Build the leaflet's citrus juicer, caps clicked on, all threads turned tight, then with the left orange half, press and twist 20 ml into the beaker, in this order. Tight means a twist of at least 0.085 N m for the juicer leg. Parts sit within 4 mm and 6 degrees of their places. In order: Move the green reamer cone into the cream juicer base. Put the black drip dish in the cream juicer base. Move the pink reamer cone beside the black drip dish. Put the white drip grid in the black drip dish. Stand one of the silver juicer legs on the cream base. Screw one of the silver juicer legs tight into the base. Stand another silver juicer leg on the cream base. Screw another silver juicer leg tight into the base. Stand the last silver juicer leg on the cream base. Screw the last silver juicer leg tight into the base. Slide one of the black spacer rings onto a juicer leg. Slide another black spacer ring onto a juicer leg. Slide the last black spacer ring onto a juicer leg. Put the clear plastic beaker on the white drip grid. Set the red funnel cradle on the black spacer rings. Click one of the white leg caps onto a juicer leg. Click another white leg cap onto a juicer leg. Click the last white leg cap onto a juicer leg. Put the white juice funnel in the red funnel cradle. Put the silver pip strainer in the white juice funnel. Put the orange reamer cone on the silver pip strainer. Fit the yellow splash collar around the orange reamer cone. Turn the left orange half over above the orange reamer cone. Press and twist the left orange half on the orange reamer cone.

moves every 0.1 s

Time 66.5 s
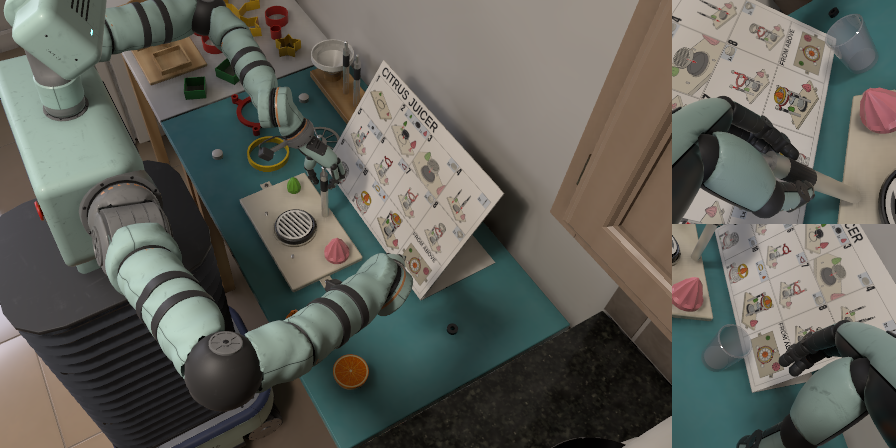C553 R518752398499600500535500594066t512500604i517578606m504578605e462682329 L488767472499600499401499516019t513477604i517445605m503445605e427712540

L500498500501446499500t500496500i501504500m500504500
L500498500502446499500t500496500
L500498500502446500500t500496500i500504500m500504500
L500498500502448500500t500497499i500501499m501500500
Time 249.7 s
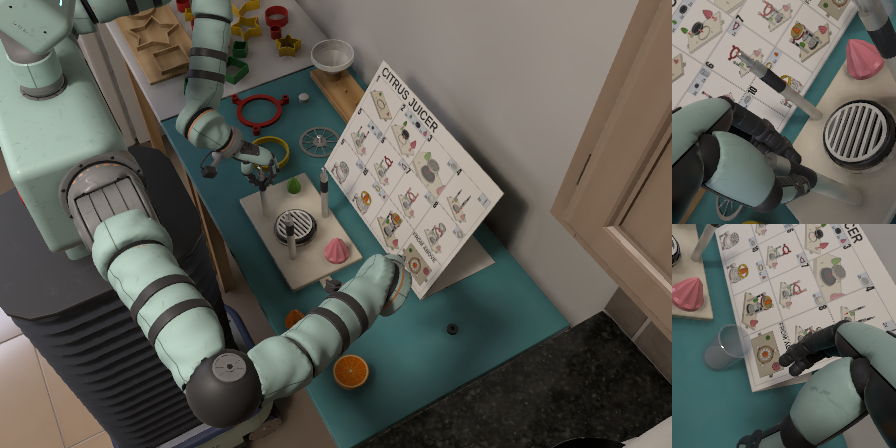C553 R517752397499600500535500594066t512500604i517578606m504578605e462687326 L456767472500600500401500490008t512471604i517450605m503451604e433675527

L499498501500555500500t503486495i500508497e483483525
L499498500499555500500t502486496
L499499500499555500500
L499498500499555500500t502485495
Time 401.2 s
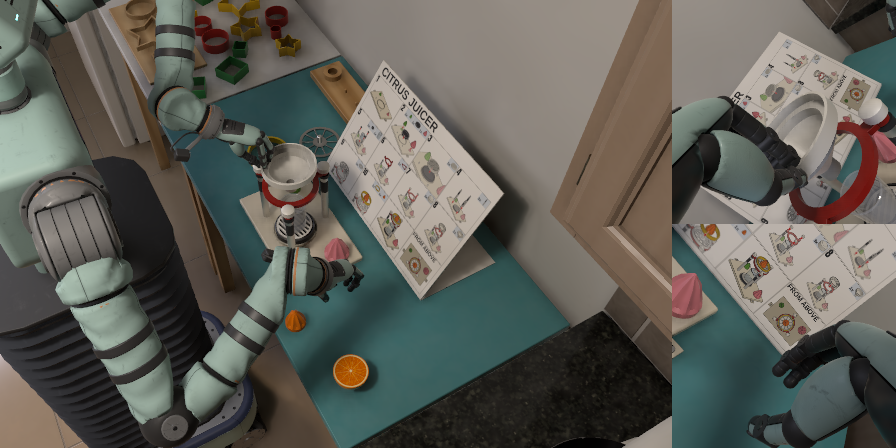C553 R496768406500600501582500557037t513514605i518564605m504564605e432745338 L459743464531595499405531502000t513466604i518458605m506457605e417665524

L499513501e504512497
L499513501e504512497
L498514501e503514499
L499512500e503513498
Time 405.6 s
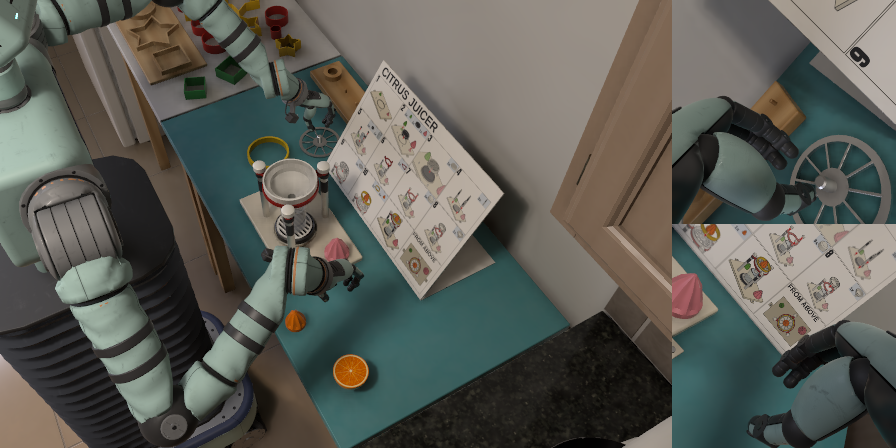C553 R496768406500600500582500557037t513514605i518564605m504564605e431745338 L485785531500600500412500452024t513479604i518442605m503442605e412689534

hold
hold
hold
L498507500
L498515500
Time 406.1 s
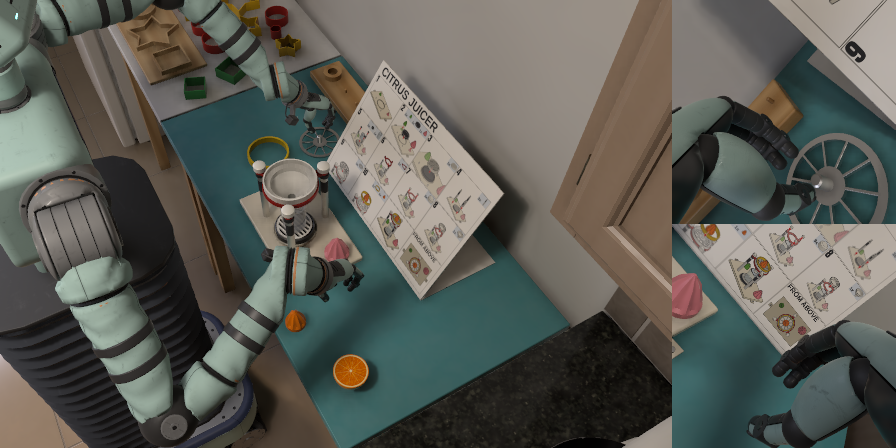C553 R496768406500600500582500557037t513514605i518564605m504564605e432745338 L485787531500600500412500452024t513479604i518442605m503442605e412691533

L499516499
L499514499
L499513500
L498511500
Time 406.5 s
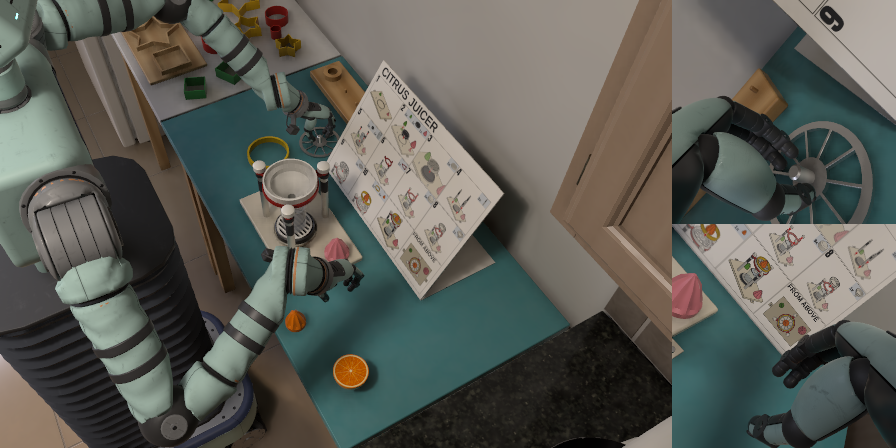C553 R496768406500600500582500557037t513514605i518564605m504564605e432745338 L485794531500600500412500452024t513479604i518442605m503442605e412698532

L498505500
L499501500
L499499500
Lt500498500i500502500m500502500
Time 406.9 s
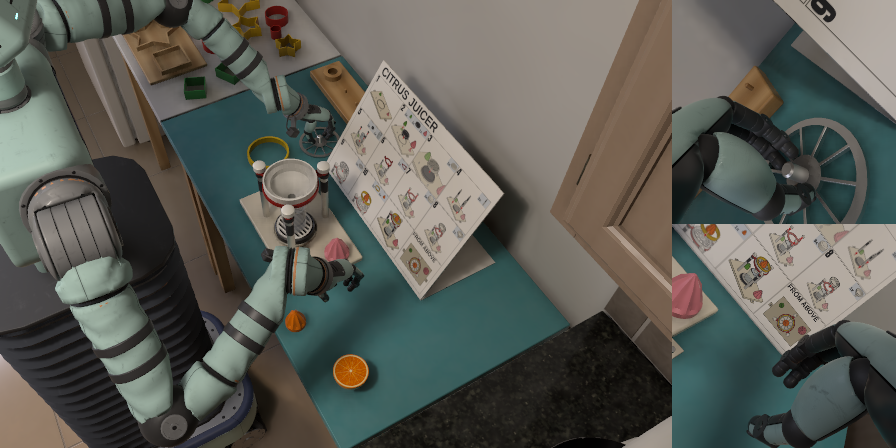C553 R496768406500600500582500557037t513514605i518564605m504564605e431745338 L485795531500600500412500452024t513479604i518442605m503442605e412699531

Lt500496500i500504500m500504500
Li500504500
Lt500497500i500505500m500504500
Lt500497500i500505500m500504500
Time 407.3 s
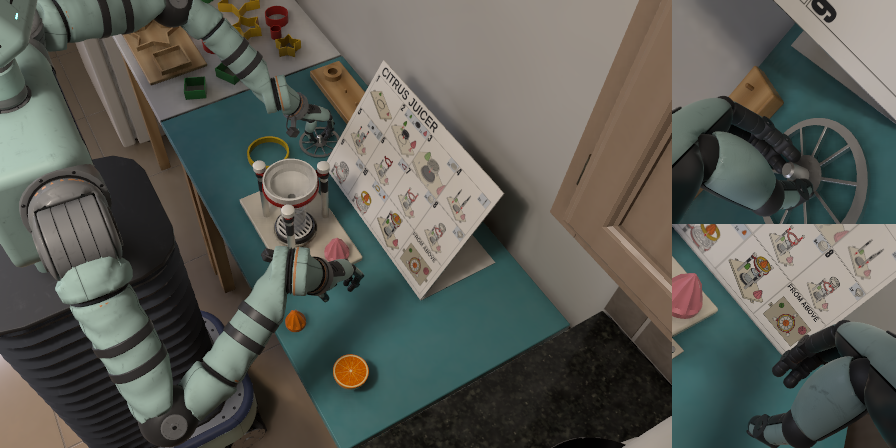C553 R496768406500600500582500557037t513514605i518564605m504564605e431745338 L485795531500600500412500452015t513475604i518448605m503447605e412699531

Lt500497500i500505500m500504500
Lt500497500i500504500m500504500
Lt499497500m500504500
Lt499498500i500501500
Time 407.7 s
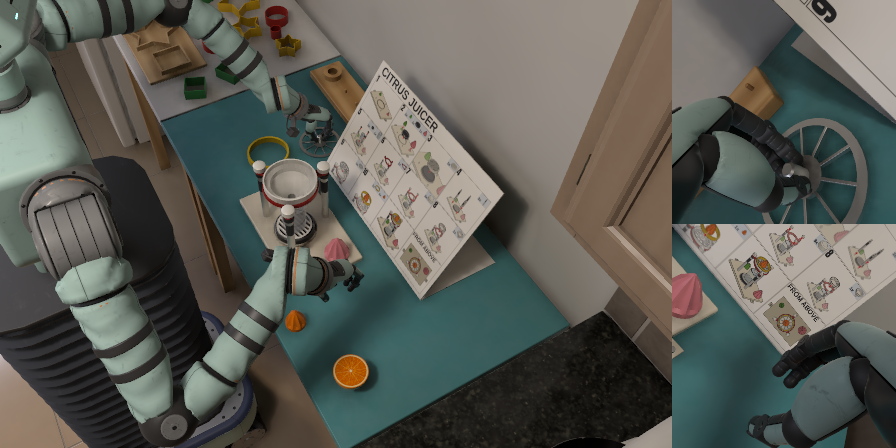C553 R496768406500600500582500557037t513514605i518564605m504564605e431745338 L485795531500600500412500452008t513472604i518451606m503452605e412699531

Lt500498499i499503499m500499500
L499497500t501497499i499504499m500499500
L499489500
L498478500t501495499i500504499m500501500e502480504
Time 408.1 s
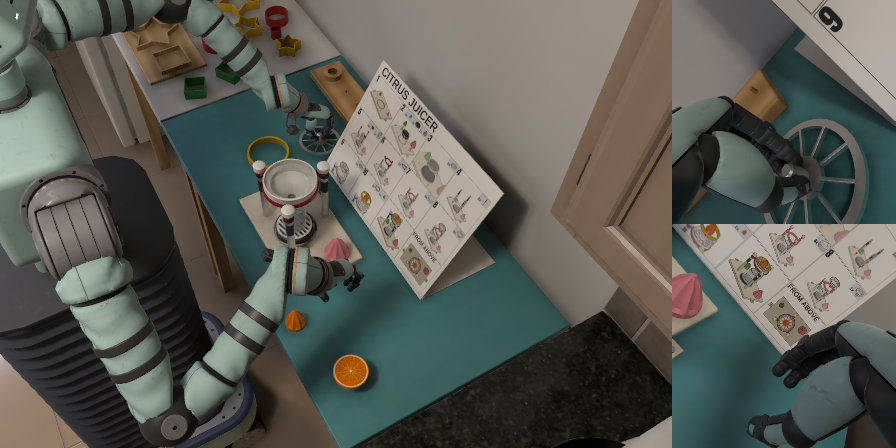C553 R496768406500600500582500557037t513514605i518564605m504564605e431745338 L485793531500600500412500452008t513472604i517452606m503451605e412698532

L498464497
L497453494i500505499
L496449488500502501500t501494498i500506498m500502499
L495450481500503501500t501493498e498457501
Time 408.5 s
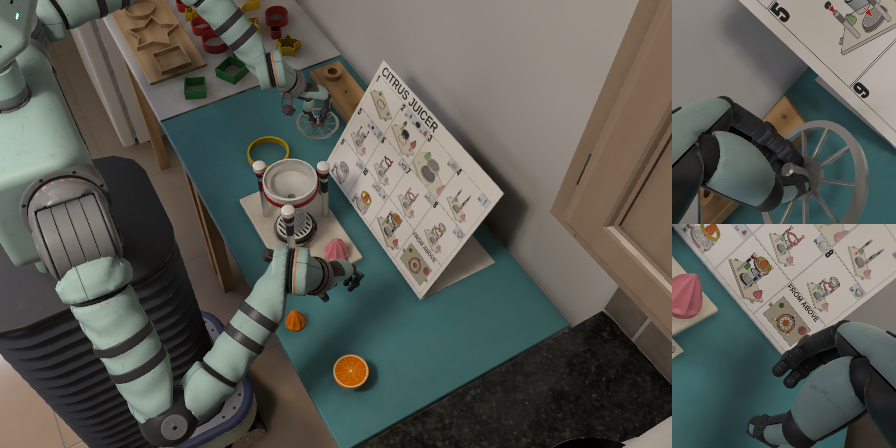C553 R496768406500600500582500557037t513514605i518564605m504564605e432745338 L484773527500600501411501453006t513471604i518453606m503453605e411682535

L494452474500504500500t501492498i499507497e498460498
L493455469500505500500t501491497i499507497e497462496
L493458466500505501500i499508497m500502499e499465491
L492461463500505501500t501490497e500469489
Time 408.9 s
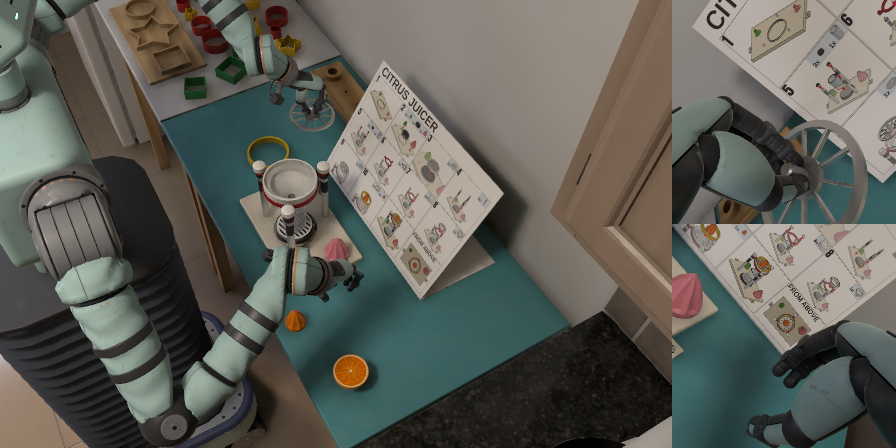C553 R496768406500600500582500557037t513514605i518564605m504564605e432745338 L481755513501600501408501460005t513470604i518453605m503453604e410665534

L491465460499506501500e500472488
L491469457499507501500e502475485
L490475453500507501500e505480482
L490482450500507500500e509486478
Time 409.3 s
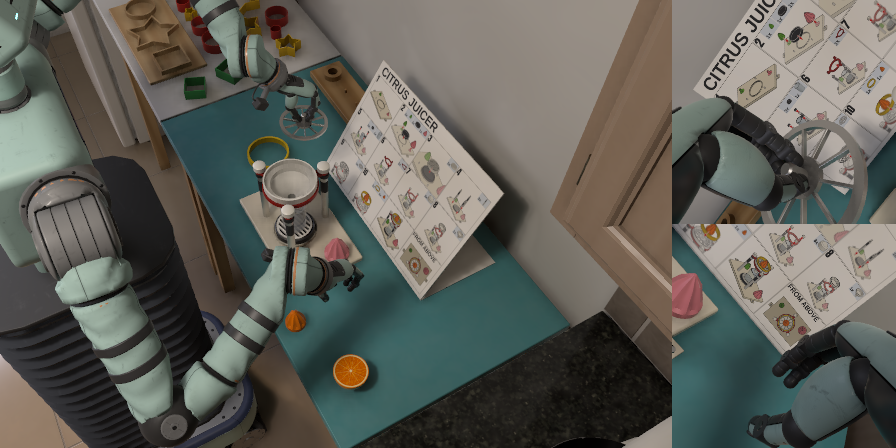C553 R496768406500600500582500557037t513514605i518564605m504564605e432745338 L478743493500600501405501469005t512470604i518453605m503453604e411654527

L490490449500508500500e511490476
L489497449500508501500
L489503449499507500500
L490509452499507500500
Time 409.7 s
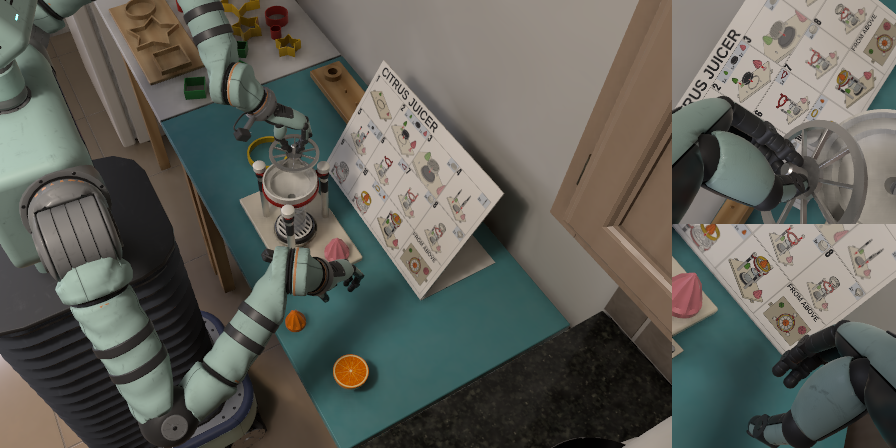C553 R496768406500600500582500557037t513514605i518564605m504564605e432745338 L474743471500600501402500480005t512470604i518453605m503453604e417652516

L492512465500506500500
L495513479500504500500
L496508491
hold
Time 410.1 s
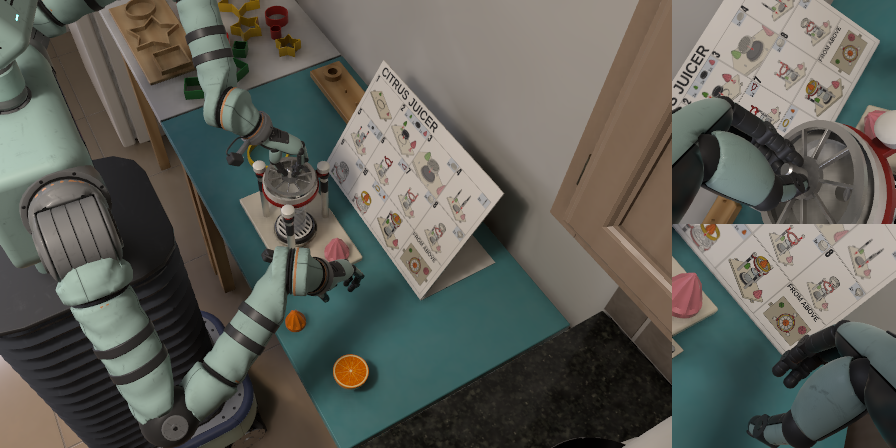C553 R496768406500600500582500557037t513514605i518564605m504564605e432745338 L472748463500600501401500485005t512470604i518453605m503453604e421657510

hold
L499498500
L499498500500500499500
L498499500500500496500
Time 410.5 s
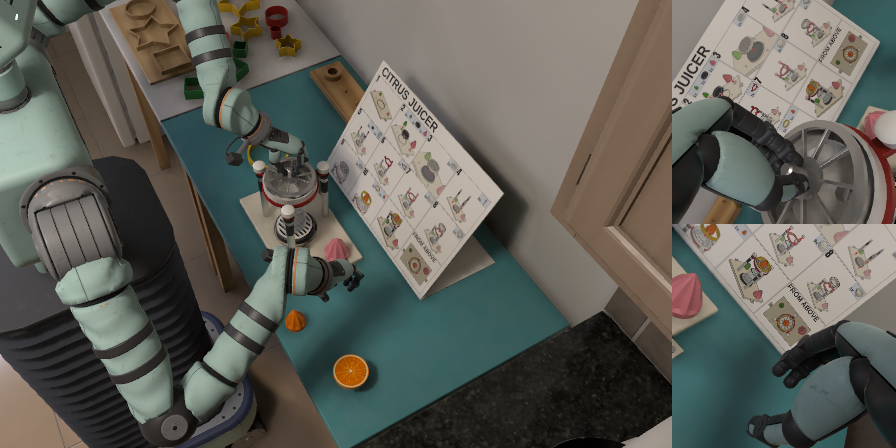C553 R496768406500600501582500557037t513514605i518564605m504564605e432745338 L472748463501600501401501485005t512470604i518453605m503453604e421657510

L496501501500500493500t503491497i499509497
L497503501
L498505501e502504498
L498507500e503505496
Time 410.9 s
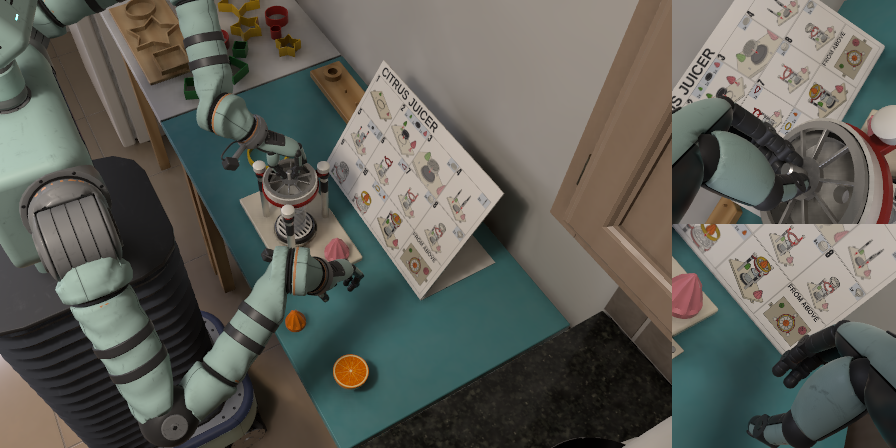C553 R496768406500600500582500557037t513514605i518564605m504564605e432745338 L472750463506600501401507485005t513470604i517453606m503453604e422659510

L498508500
L499505501
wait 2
Lt501493498i500507498m500501500
Lt500498499i500502499m500501500
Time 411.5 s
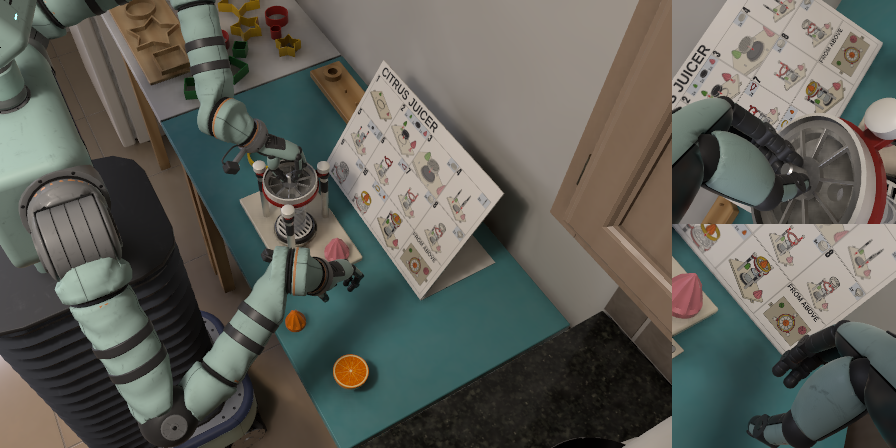C553 R496768406500600501582500557037t513514605i518564605m504564605e432745338 L472752463506600501401507485006t513471604i517452606m503454604e422661510

Lt500501500i500499500m500499500
Lt500501500m500498500
Lt500502500i500498500m500497500
Lt500502500i500498500m500497500
Lt500506500i499493499m500494500
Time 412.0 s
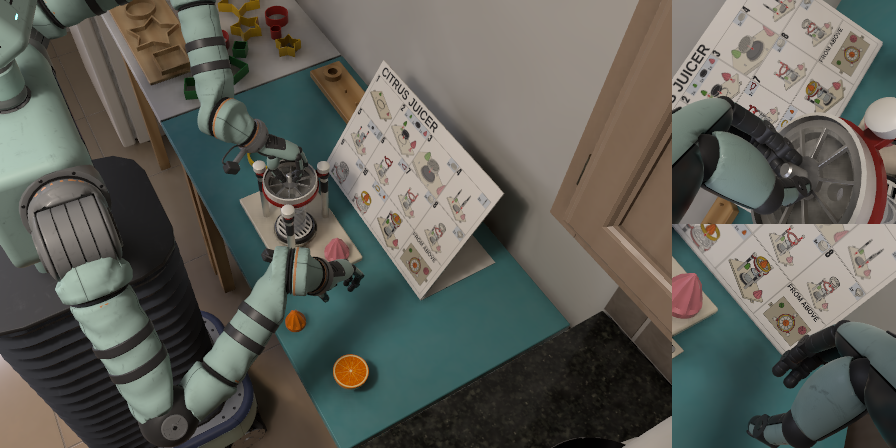C553 R496768406500600501582500557037t513514605i518564605m504564605e432745338 L472753463506600501401506485011t513474604i517450606m503450604e422661510

Li500492499m500493500
Li500494500m500494501
Li501497500
R497499500t500498500i500502500m500503501 L498497500
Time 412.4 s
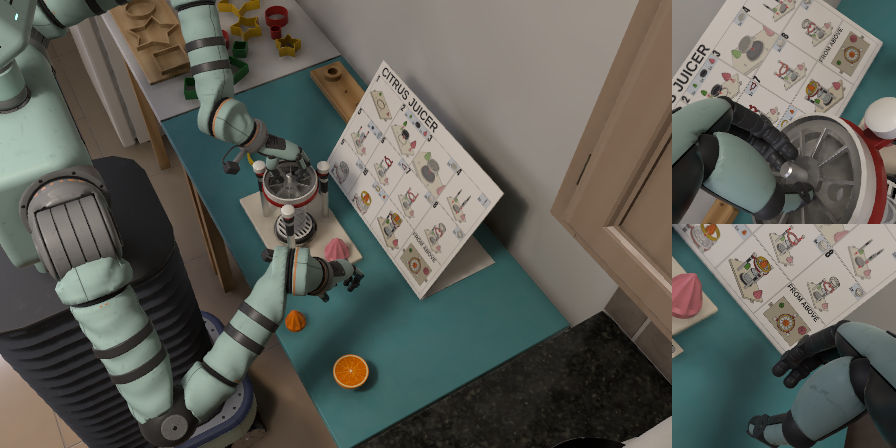C553 R496768406500600500582500557037t513514605i518564605m504564605e432745338 L472752463506600501401506485022t513478604i517443605m503444605e422661510

R491503500500497500500t500492500i500508500m500509501 L498488501
R484508501500495500500 L497478505500499500500
R475514501500492500500 L492478521500497500500
R467519501500489500500 L486485539500495501500
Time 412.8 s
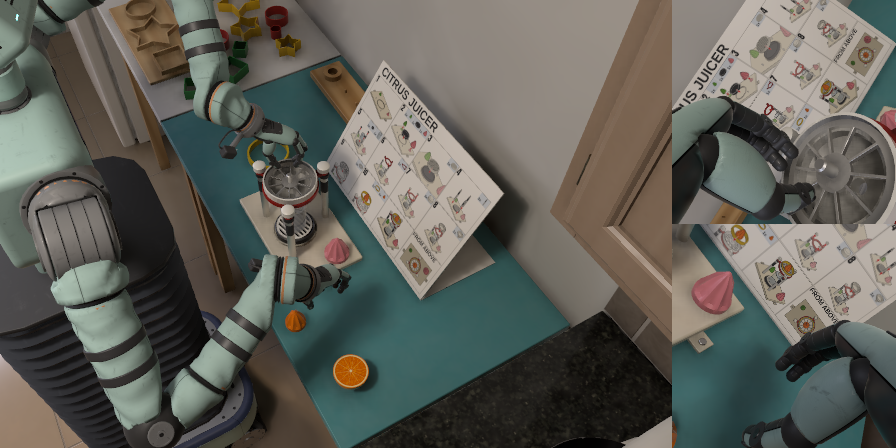C553 R488773406500600500576500564052t513507605i518572605m503572606e426745336 L470745469506600501402506482023t513478604i518443605m503444605e419655513

R465522501500489500500 L483491548500494501500e478487533
R467521501500489500500 L483495550499494502500e477490531
R475518500500492500500 L483499549500494502500
R485513500500495500500 L483502548500494502500
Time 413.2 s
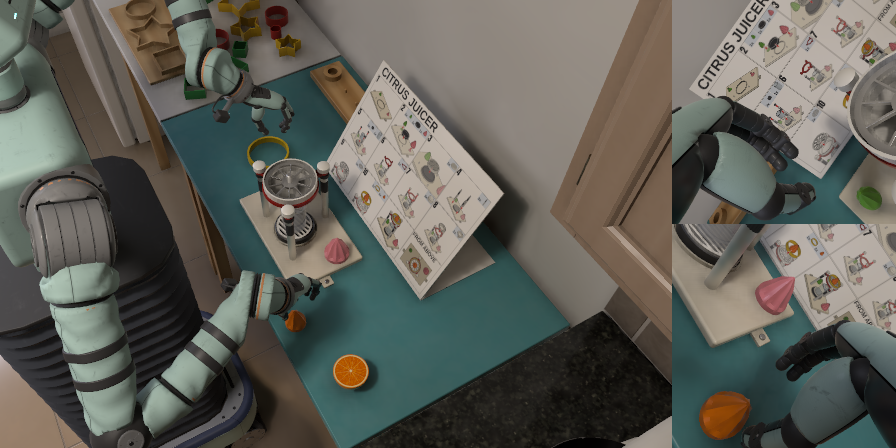C553 R475782406500600500567500574053t513507605i518572605m503572606e415745332 L463744490504600500404504473023t513478604i518443605m503444605e409651528

R492507500 L484506548500494502500
L484509548500494502500e475505528
L484512547500494502500e477507524
L485513543500494502500e479509521
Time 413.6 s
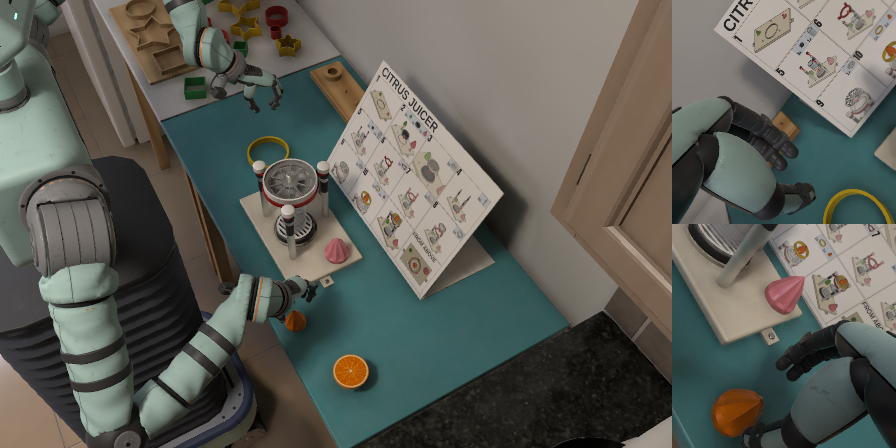C553 R474783406500600500566500575053t513507605i518572605m503572606e413745332 L456749511501600500407501465023t513478604i518443605m503444605e397654541

L488512534500495501500e483509517
L491509525500497501500e488507511
L495504513e494503505
Le499501501
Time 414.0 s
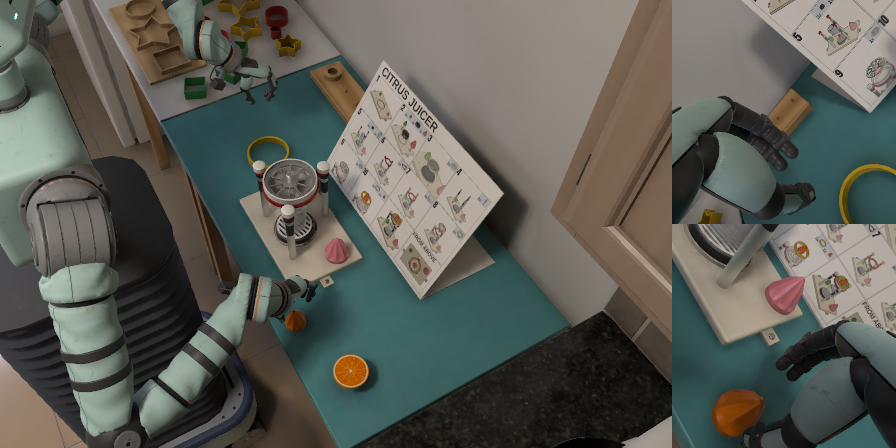C553 R474783406500600500566500575053t513507605i518572605m503572606e414745332 L453753520500600500408500461023t513478604i518443605m503444605e392657546

L499498499
hold
hold
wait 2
L500499499
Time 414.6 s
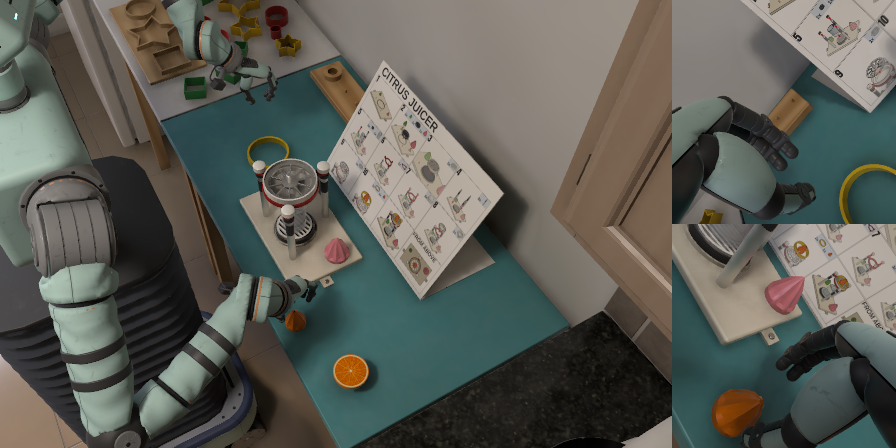C553 R474783406500600500566500575053t513507605i518572605m503572606e414745332 L453753520500600500408500461023t513478604i518443605m503444605e392656546

hold
hold
hold
R499506500
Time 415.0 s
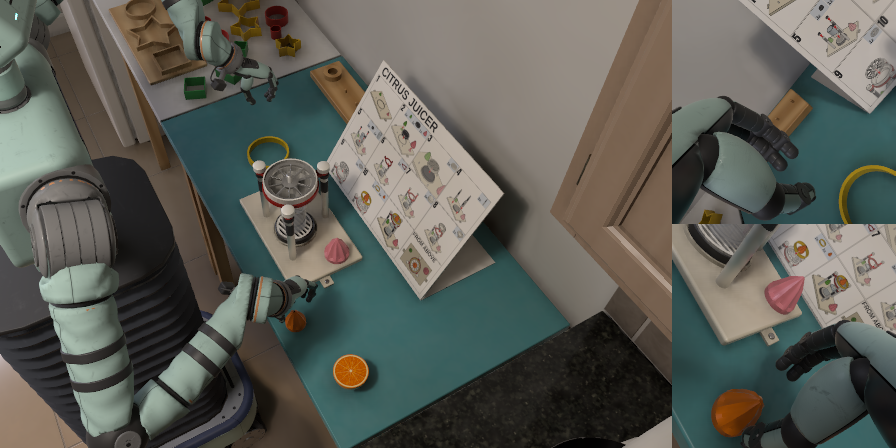C553 R475784406500600500566500575053t513507605i518572605m503572606e414745332 L453753520500600500408500461023t513478604i518443605m503444605e392657546

R498513500
R498517501
R498518501
R499516500
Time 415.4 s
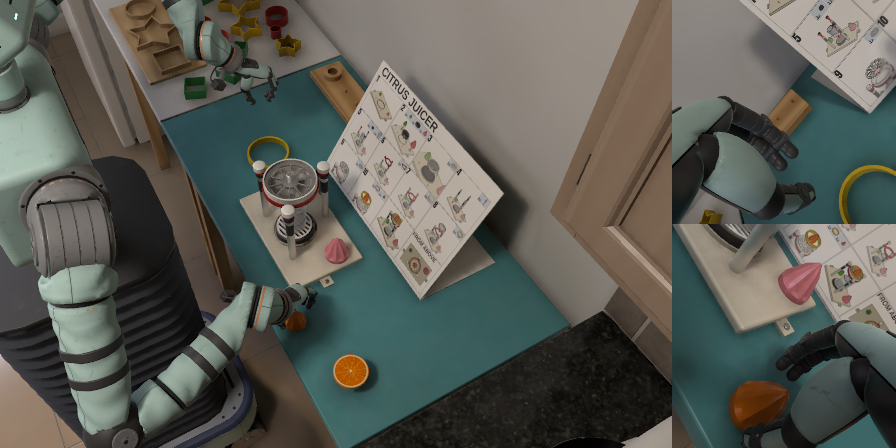C553 R474792406500600500566500575053t513507605i518572605m503572606e411747333 L453753520500600500408500461023t513478604i518443605m503444605e392657546

R499513500499500499500
R499511500
R499509500e496503504
R499504500e497502503
